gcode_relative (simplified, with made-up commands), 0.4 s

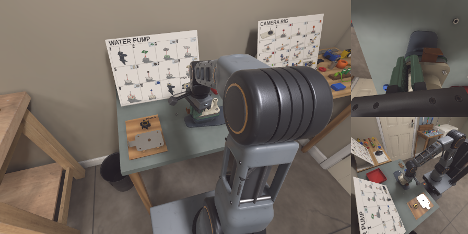R 440 -46 96, 0 0 -100, 96 27 0, 9. Base. Head -14 49. Camera 16 147 590, 64 -16 -75, -25 -97 0

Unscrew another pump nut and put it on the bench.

G91 G1 X-8.9 Y-8.1 Z0.1 A-0.3 B0.1 C50.6 S0.0
